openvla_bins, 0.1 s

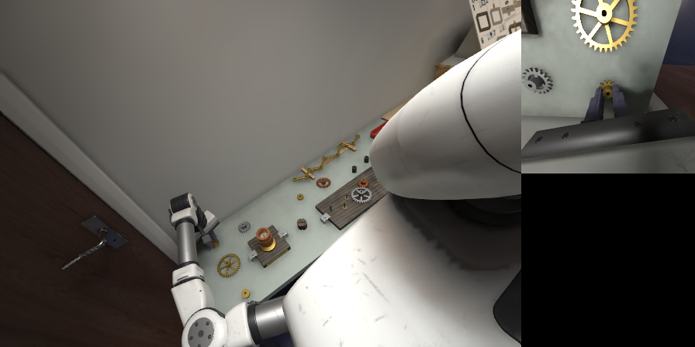R -174 251 872, 26 69 68, -66 64 -40, 16. Base. Camera 746, -26 -69 -68

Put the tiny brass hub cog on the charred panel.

131 117 119 128 128 128 0 128 128 128
